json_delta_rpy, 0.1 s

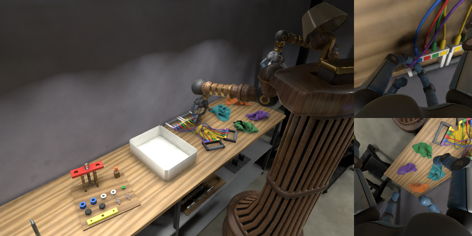R 518 -106 504, 0 0 -100, 89 46 0, 163, tips 0 -148 155, 80 0 179, 0 35 132, -80 0 179. L 775 359 45, 12 28 -95, -88 47 2, 163, tips 0 148 155, 14 0 177, 0 -34 132, -15 0 178. Base. Camera -903 1095 1170, 80 -26 -54, -28 -96 5

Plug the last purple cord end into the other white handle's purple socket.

{"left": {"position": {"x": 0.1, "y": -0.5, "z": -1.3}, "rotation": {"roll": 0.3, "pitch": -0.2, "yaw": 0.0}, "grip": 0.84}}
